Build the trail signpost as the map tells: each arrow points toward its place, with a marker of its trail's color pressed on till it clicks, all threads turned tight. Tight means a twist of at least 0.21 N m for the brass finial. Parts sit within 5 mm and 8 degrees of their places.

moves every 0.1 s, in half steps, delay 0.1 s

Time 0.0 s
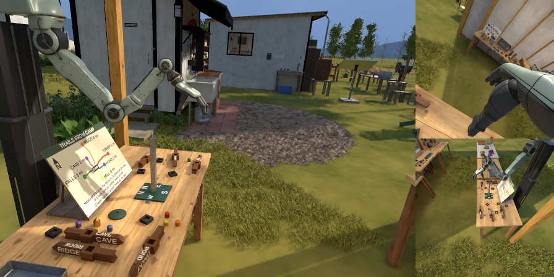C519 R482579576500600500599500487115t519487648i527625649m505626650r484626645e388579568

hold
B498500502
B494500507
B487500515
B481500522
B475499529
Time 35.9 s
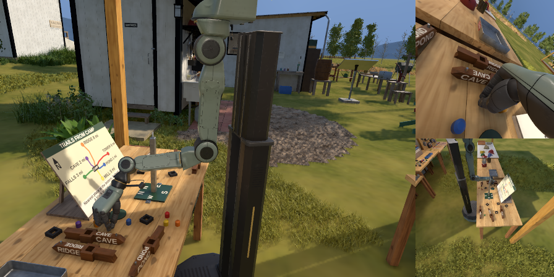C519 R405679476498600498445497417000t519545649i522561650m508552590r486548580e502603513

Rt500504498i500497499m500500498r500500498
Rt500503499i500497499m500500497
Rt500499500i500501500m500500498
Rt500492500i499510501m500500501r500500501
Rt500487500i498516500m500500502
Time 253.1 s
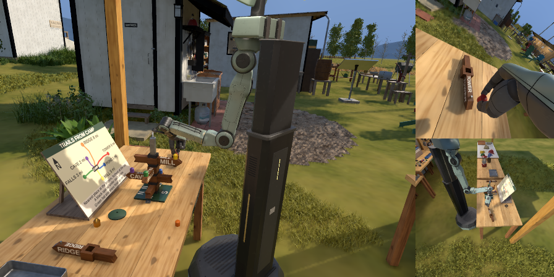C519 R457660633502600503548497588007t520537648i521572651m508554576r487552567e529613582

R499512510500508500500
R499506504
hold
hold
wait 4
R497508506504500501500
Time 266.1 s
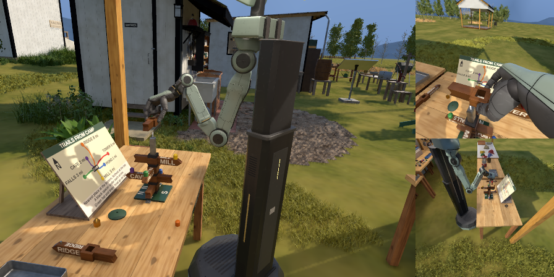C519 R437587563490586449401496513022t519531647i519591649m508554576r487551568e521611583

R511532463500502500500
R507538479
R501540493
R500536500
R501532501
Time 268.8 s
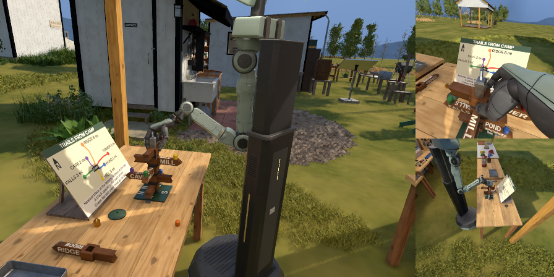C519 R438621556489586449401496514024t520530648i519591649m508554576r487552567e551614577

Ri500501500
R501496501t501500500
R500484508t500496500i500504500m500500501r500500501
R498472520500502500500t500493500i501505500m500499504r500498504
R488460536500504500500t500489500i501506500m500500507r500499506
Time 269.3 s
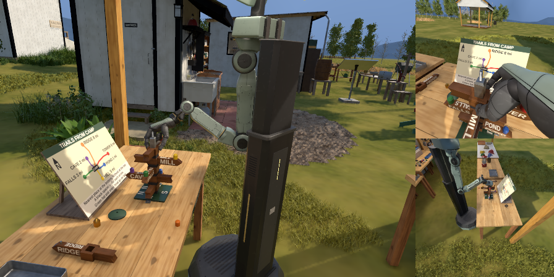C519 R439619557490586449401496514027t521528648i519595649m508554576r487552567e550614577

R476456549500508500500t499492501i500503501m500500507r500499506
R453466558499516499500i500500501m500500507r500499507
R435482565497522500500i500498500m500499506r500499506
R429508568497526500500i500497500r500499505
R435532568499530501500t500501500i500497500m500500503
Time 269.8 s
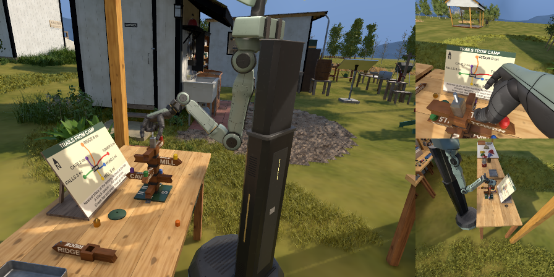C519 R428610571484585449403497526039t519517649i519599650m508553587r487549577e537614580

R443550568500530503500i500497500r500499501
R452560565500530503500
R456568563499532501500i500498500
R457574562499532501500
R459576560500530503500
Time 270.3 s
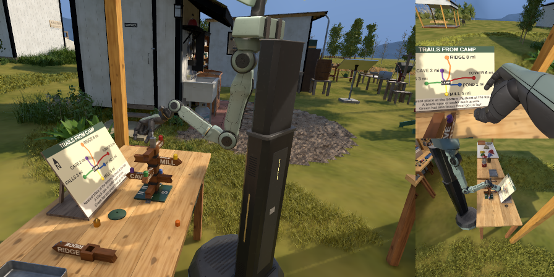C519 R412623590470583454414498552037t519518649i519595650m508553590r487548579e533613581

R459576560500530503500
R459574560501530501500
R457572562501528501500
R455572562501528501500
R455572559501528501500
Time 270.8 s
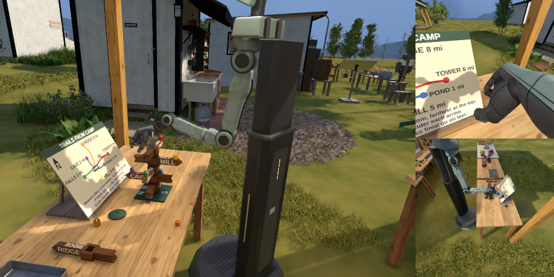C519 R400643607458582462431498573036t519518649i519594650m508553590r487548579e528613583

R457562553503526503500
R463554547503522503500
R470546537501518501500
R475536529500516500500
R483526520503512500500
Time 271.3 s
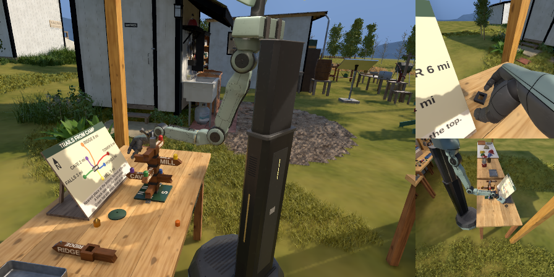C519 R388660622450582472448497586036t519518649i519594650m508553590r487548579e517610587

R490518513503506500500
R494508506
R499502501500502500500
hold
hold
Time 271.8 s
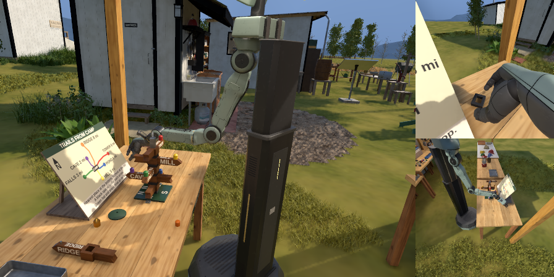C519 R385664626448582476454497589036t519518649i519594650m508553590r487548579e513609588

hold
R489514506
R476528510
R466538515
R465546516t500501500i500498500
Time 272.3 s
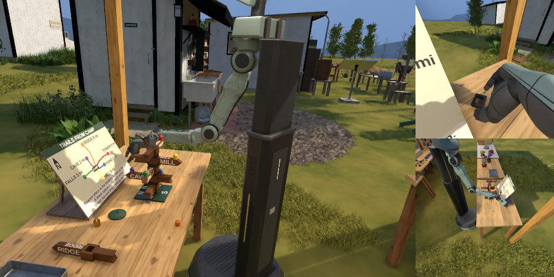C519 R381668627448582476454497589036t519518649i519594650m508553590r487548579e510607589

R475546512t500504500i500495500
R486542506
R494532503t500504500i500495500
R500520500t500504500i500495500
R500510500t500504500i500495500
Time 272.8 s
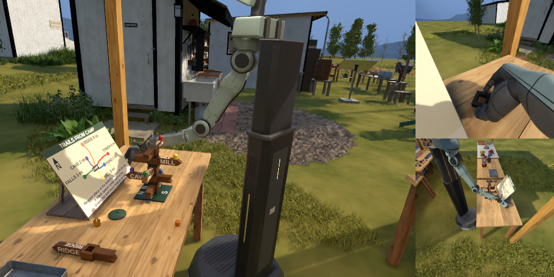C519 R376679629448582476454497589029t519522649i520589650m508553590r487548579e498602593

Rt500504500i500495500
Rt499505500i500495500
Rt499505500i500499500
Rt499504499i500497499m500500499
Rt499507498i501493498m500500497r500500498
Rt499510498i501489498m500499496r500500496
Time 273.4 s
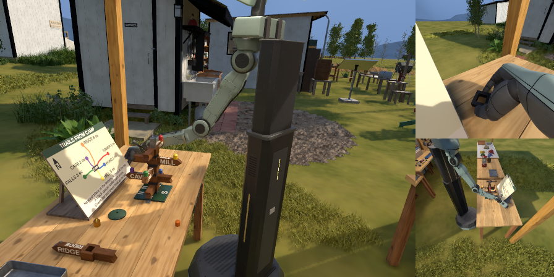C519 R376679629448582476454497589025t521524649i520585650m508553590r487548579e498601593

Rt499511498i501491498m500500496
R503502500m500500496r500500496
R507488504501502501500m500500496r500500497
R514470508501504501500m500500496r500500497
R527454515500506500500i501491499m500500496r500501497
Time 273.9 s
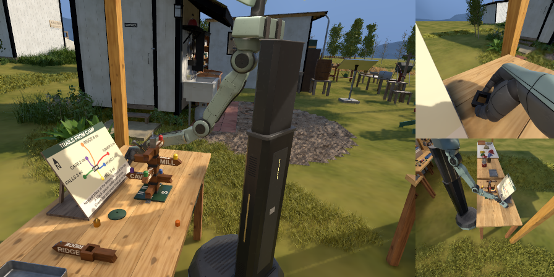C519 R377679630448582476454497589024t520525648i520583649m508553583r487548574e499602593

R547448523500508500500
R563448533500512500500t501510498m500500496r500501497
R576448542500516500500
R582452545500518500500m500501497r500501497
R586456546500518500500
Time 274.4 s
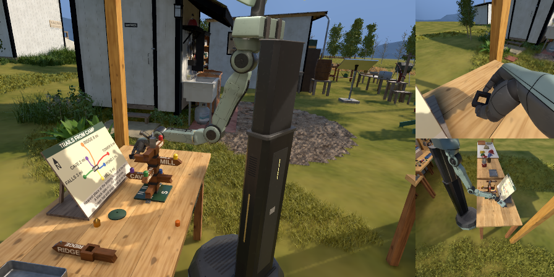C519 R391665638446582482464497593024t519526648i520584650m508553577r487550570e515609589

R587458548500518500500
R587462548500518500500i501490498r500502499
R589464549500518500500
R589466549501518499500
R589466549501518499500
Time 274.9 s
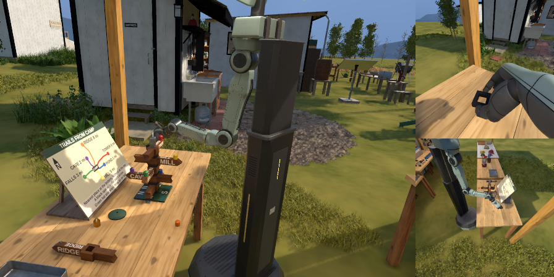C519 R413654650443582490479497598024t520526648i520584650m508554576r487551567e532613585

R589468549500518500500
R589468549500518500500
R587468550500520500500t502509499
R587466550500520500500
R589468549501518499500
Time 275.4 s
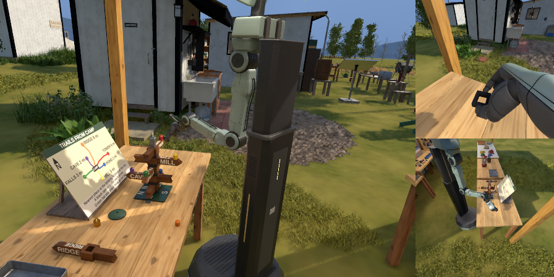C519 R437645664442582500496496600024t520526648i520584650m508554576r487552567e542614579

R587468550501518499500
R589466552499520499500
R589466552499520499500
R587466550501520499500
R587466550501520499500
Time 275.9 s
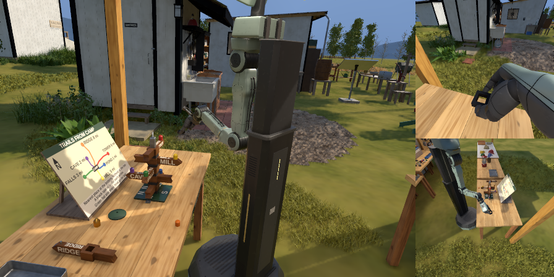C519 R465634679443582511515497599024t521525649i520584650m508554576r487552567e546614576

R587466550501520499500
R586466552501520499500
R587466553500520500500
R587464553500520500500
R586466552500520497500
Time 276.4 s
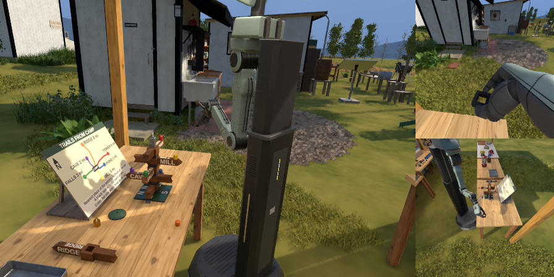C519 R487626692446582521531497595024t521525649i520584650m508554576r487552567e544614578

R586464552500520497500
R586464552501520499500
R586464552501520499500
R587466553500520500500
R586466552500520500500
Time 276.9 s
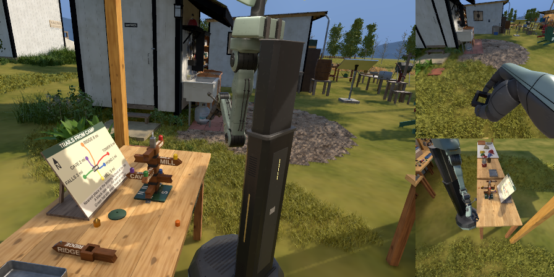C519 R513615708451582531550497587024t521525649i520584650m508554576r487552567e542613588

R586464552500520497500
R586464552500520497500
R585464551501518499500t500509499i501491498
R585464551501518499500i501490498
R586464549500520500500
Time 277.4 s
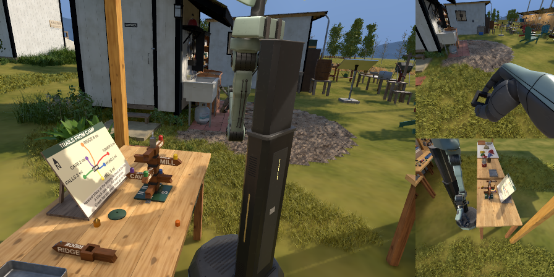C519 R538605723458582539564497577024t521525649i520584650m508554576r487552567e545611604

R585464551500520500500t501510498
R583464549500520497500
R576466545500518497500
R566472541500516500500
R554476533500514500500
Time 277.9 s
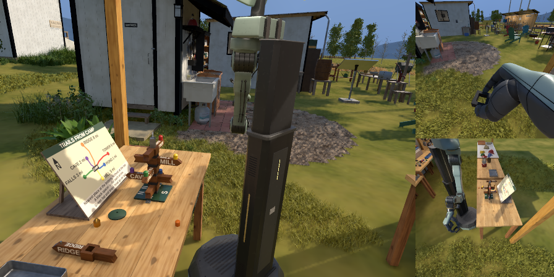C519 R562595737465582546577497564024t520525649i520583650m508554576r487552567e551604621

R543480525501510499500
R530486518501508499500t501508499i501492498
R520492511t500505500i500495499r500499501
R509494505t500504500i500496499m500500502r500499502
R501498501501502499500m500500503r500499503
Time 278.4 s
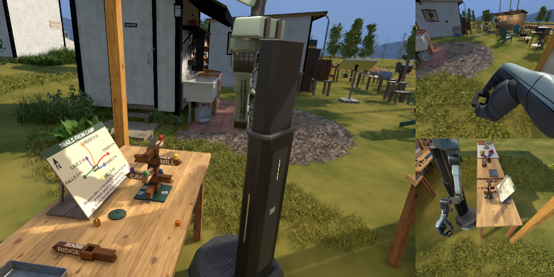C519 R573590744469582549582497557025t521525649i520584650m508554576r487552567e554600629

Rm500499503r500499503
Rm500499503
hold
B498500497
B494500492
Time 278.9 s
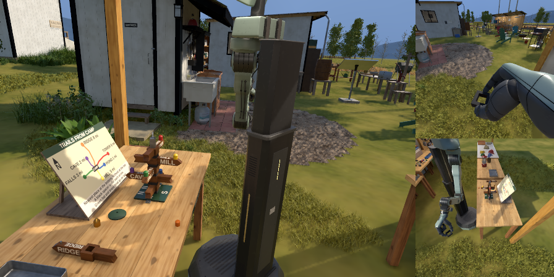C519 R573590744470582549582496556025t520525649i520584650m508552580r487550571e554600629

B489500486
B485500481
B482500476
R503500497 B478501470
R501500498 B474501465
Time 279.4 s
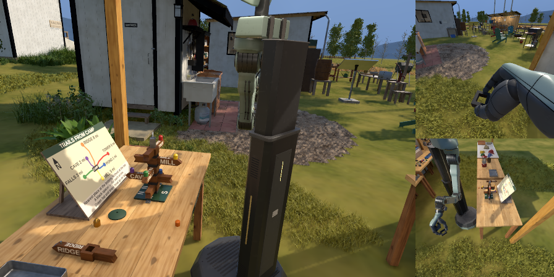C519 R588590738473582551586496552025t520525649i520584650m508552580r487550571e562600624

B470501462
B467501459
R502498497 B464502453
B461502449
B458502447
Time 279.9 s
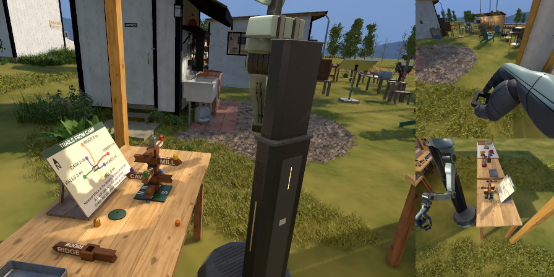C519 R626590718482582554593496537025t520525649i520584650m508552580r487550571e583600609

B455502444
R501498498 B453503441
B451503438
B450503437
B449503436
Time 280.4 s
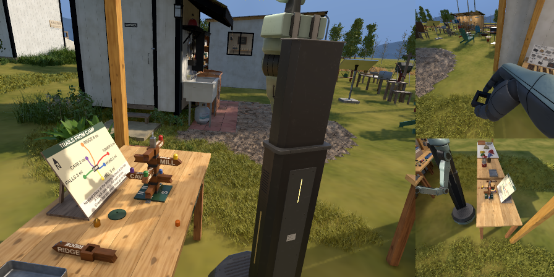C519 R675590679494582557599496516025t520525649i520584650m508552580r487550571e609600583

B448503434
R498498498 B447504433
B447504432
B447504434
B447504435
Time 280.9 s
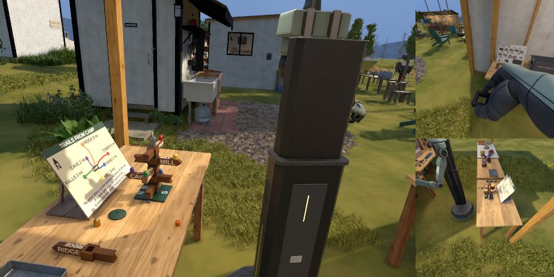C519 R719590620509582557599496489025t520525649i520584650m508552580r487550571e630600545

B448504435
B449504436
B450503438
B452503441
Rt501505499r500500501 B455503442
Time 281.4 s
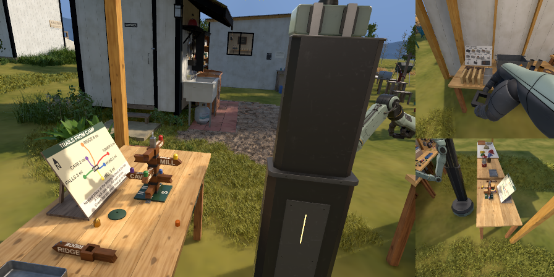C519 R746590554523582553593496464025t520525649i520584650m508552580r487550571e640600504

B457503445
B459503449
R499500503 B461502453
B465502457
R497500503t500506499i500495499 B468502460
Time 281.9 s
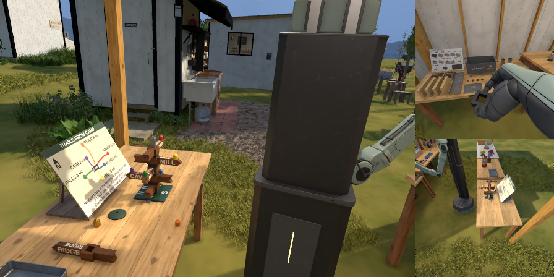C519 R754590495534582546584496445024t521525649i520584650m508553580r487550572e640600469

Rt500504499i500496499 B471502464
Rt500505499i500495499r500500499 B475502471
B480501476
R500500504t500506499i500494499m500501499 B483501482
Rt500507499i501493499m500501498r500500499 B487501485
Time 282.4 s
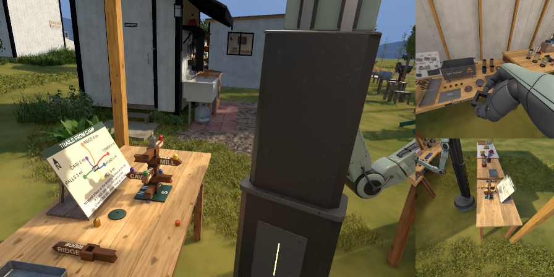C519 R753590457540582541575496434024t521525649i520584650m508553580r487550571e636600447

Rt500508499i501492499m500501497r500501498 B491501489
Rt501509499i501491499r500501497 B496501493
Rt501510498i501490498m500500498 B499501498
Rt501508499i501492498m500500498 B500501501
Rt500505499i500495499m500500499 B500501504
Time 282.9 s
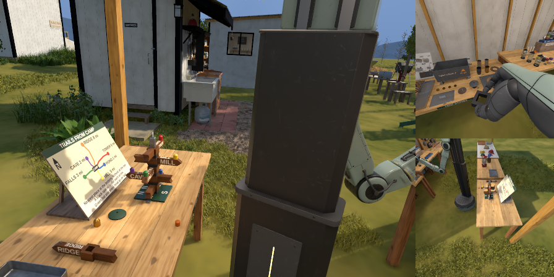C519 R751590448542582540573496432024t521525649i520584650m508554577r487551568e635600442

Rt500504499i500496499m500500501r500500501 B500501508
Rm500500503r500499502 B500501512
Rm500499503r500499503 B500501516
Rt500506499i500495499 B500501520
R499500503t500507499i500494499 B500501524
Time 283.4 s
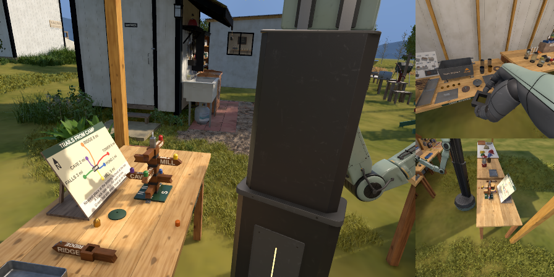C519 R750590455540582541576496435025t521525648i520584650m508553579r487551570e634600444

Rt501508499i501493499m500501499r500501499 B499501527
Rt501509499i501492498m500501498r500501498 B499501530
R498498501t501509499i501490498m500501497r500501497 B499501534
Rt500510499 B500501537
B500501539
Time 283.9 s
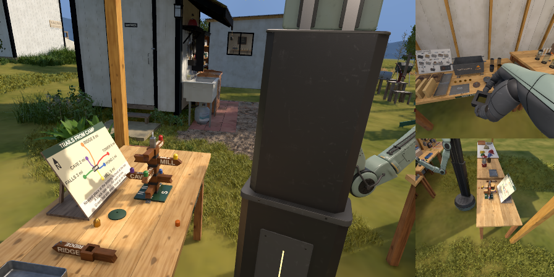C519 R745590475535582546582496444024t521525648i520584650m508554577r487551569e631600451

B499501542
R500500500t501508499i501492499 B499501544
Rt501505499i501495499 B499501548
Rt500504499i500496499m500500502r500499501 B499501550
Rm500499503r500499502 B498501553
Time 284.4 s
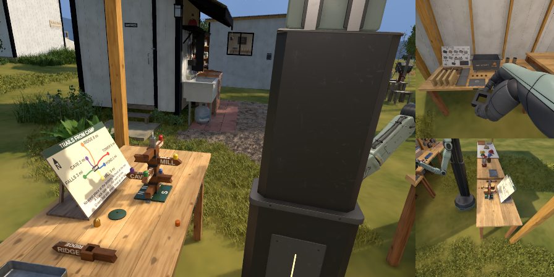C519 R734590504527582551591496458025t521525649i520584650m508554576r487552568e626600461

Ri500495499r500499503 B499501555
R498500500t500506499i500494499 B499501558
Rt501507499i501493499r499500500 B499501559
Rt501508499i501492499m500501498r500501498 B498501561
Rt501509499i501491499 B498501563
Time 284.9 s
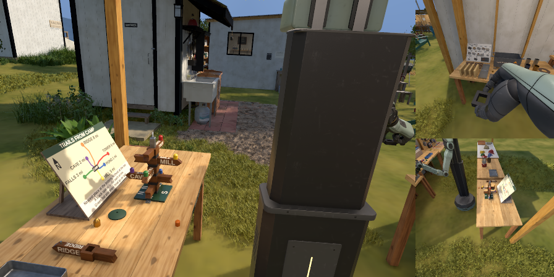C519 R713590537515582555598496479024t520525648i520584650m508553579r486550571e616600471

Rt500510498i501490498m500501497r500501498 B498501564
Rt500508499i501492498 B499501566
Rt500505500i500495499m500500499 B499501567
Rt500504499i500496499m500499502r500499501 B499501567
Rm500499503r500499502 B498501568
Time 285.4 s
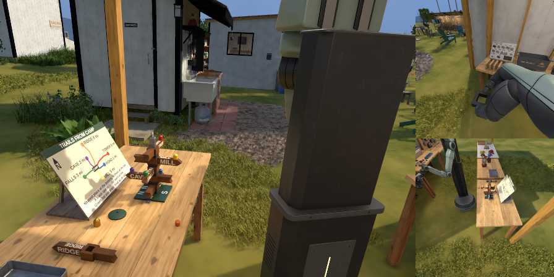C519 R680590569501582557600496504025t520525649i520584650m508554576r486552568e603600481

Rm500499503r500499503 B498501569
Rm500500502 B499501571
Rt501506499i501494499 B499502571
R497500501500498500500t501507499i501493499m500500499r500500499 B498502570
Rt501508499m500500498r500501498 B498502570
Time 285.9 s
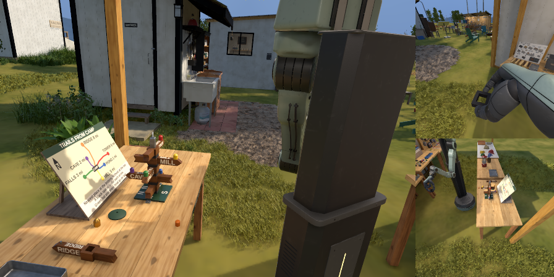C519 R637590592485582556595496531025t520525648i520584650m508553580r486550571e586600487

Rt501509499i501491498m500501497 B499502571
R501498498t500510499i501490498r500501498 B499502570
B498502569
Rm500500499 B498502569
Rt501509499i501492499r500500499 B498502569
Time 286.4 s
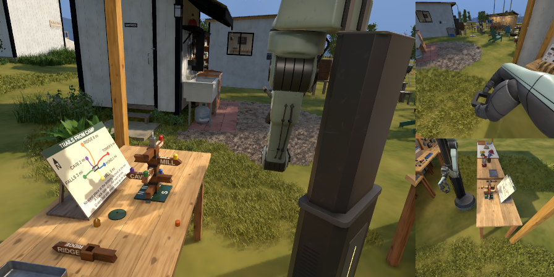C519 R589590603471582549583496556025t520525649i520583650m508554577r486552568e569600488

Rt501505499i501495499 B498502567
Rt500504499i500496499m500500502r500499501 B498502566
Rm500499503r500499503 B498502564
Rm500499503 B498502562
Rt501506499i501494499 B498502560
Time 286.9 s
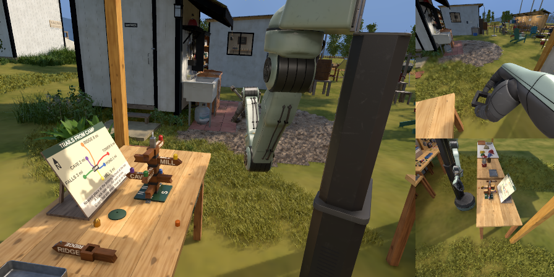C519 R541590601459582540565496576025t520525648i520584650m508554578r486551569e552600485

Rt501507499i501493499 B497502559
Rt501508499i501492499m500501498r500500499 B497502557
Rt501509499i501491499r500501498 B497503556
Rt500510499i501490498m500501498 B498503553
Rt500509499i501492498m500500498r500501498 B498503551
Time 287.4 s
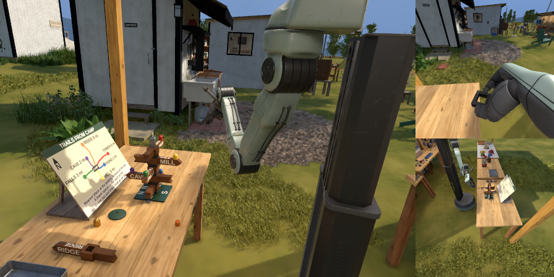C519 R502590589451582530546496588025t521525648i520584650m508554578r486551569e539600478

R500500500t500505499i500495499m500500499r500500499 B498503548
Rt500504499i500497499m500499501r500499501 B498503545
Rm500499503r500499503 B498503542
Rm500499503r500499503 B498503540
Rt501506499i501495499 B498503538
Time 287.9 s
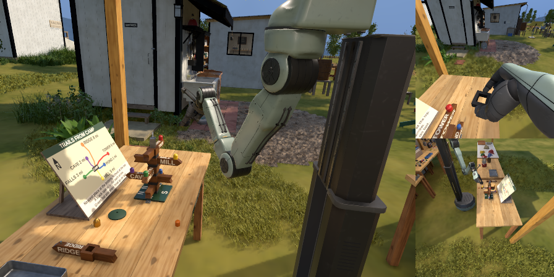C519 R473590573446582520530496595025t521525648i520584650m508553578r486551569e529600471

Ri501493499 B499503534
R502500500t501508499i501492499m500501499r500500499 B499503530
Ri501491499m500501498r500501498 B499503526
Rt500510499i501491498m500501497r500501497 B499503524
Ri501490498 B500503521
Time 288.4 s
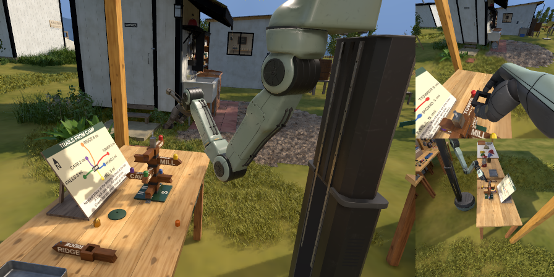C519 R455591559444582513517496598024t521525648i520584650m508554578r486551570e524600465

Rt500507499i501494499 B500503518
R500500502500502500500t500504499i500497499m500500501 B500503513
Rm500499502r500499502 B500503510
Ri500496499m500499503r500499503 B500503507
Rt500505499i500494499
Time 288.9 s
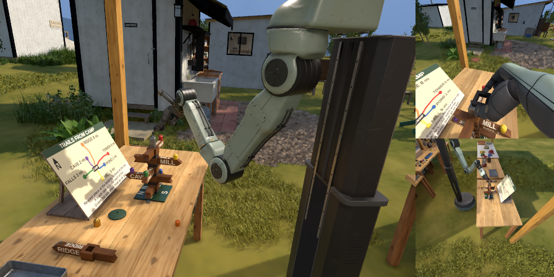C519 R447590552443582510512496599025t521525648i520584650m508554577r486551568e521600462

Rt500506499i501493499r500500501
Rt500508499i501492499m500501499r500501499
Rt501509499i501492499m500501498r500501498
Rt501510499i501491498m500501497r500501498
Ri501490498r500500498
